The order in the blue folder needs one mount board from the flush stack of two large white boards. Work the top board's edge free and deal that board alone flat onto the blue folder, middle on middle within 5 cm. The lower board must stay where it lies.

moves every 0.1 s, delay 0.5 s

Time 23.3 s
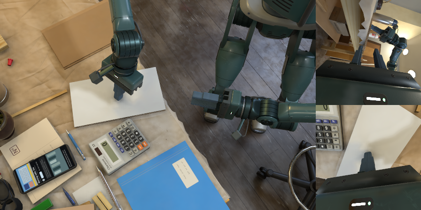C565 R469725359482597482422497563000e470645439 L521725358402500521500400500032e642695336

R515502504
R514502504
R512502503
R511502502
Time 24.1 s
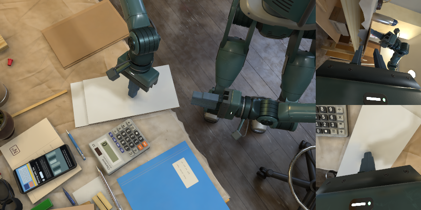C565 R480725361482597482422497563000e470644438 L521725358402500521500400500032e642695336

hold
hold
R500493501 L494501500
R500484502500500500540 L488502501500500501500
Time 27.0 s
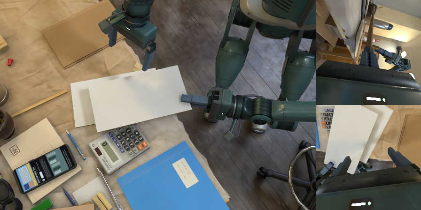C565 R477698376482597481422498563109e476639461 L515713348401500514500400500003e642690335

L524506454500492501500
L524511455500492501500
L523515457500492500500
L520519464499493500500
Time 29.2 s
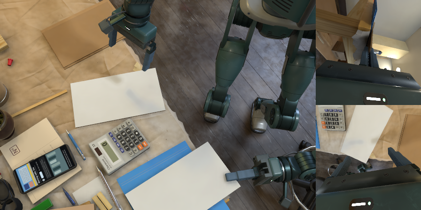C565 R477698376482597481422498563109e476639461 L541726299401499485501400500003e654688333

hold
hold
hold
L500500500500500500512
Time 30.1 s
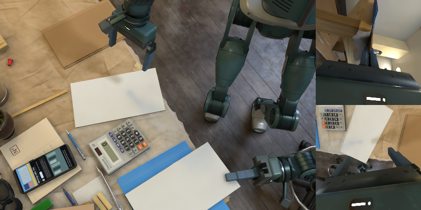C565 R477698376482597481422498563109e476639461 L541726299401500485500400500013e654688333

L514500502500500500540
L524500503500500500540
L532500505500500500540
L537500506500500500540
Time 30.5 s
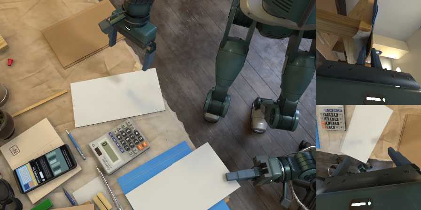C565 R477698376482597481422498563109e476639461 L541726299401500485500400500022e654688333

L536500506500500500540
L529500504500500500540
L519500503500500500540
L509500502500500500534
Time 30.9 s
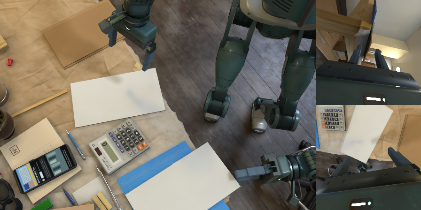C565 R477698376482597481422498563109e476639461 L550726300401500484500400500049e663687333

hold
hold
hold
hold
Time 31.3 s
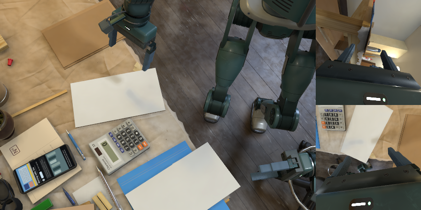C565 R477698376482597481422498563109e476639461 L563726303401500484500400500090e674685335

hold
hold
hold
hold
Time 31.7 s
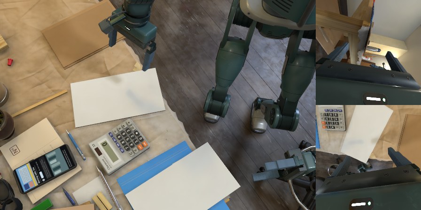C565 R477698376482597481422498563109e476639461 L563726303401500484500400500110e675685335

hold
hold
hold
hold
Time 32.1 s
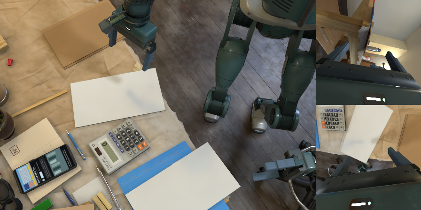C565 R477698376482597481422498563109e476639461 L563726303401500484500400500110e675685335

hold
hold
hold
hold
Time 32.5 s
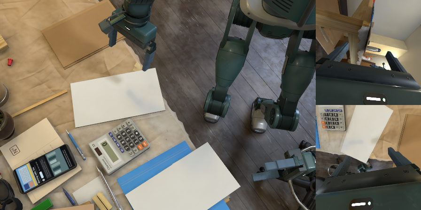C565 R477698376482597481422498563109e476639461 L563726303401500484500400500110e675685335

done
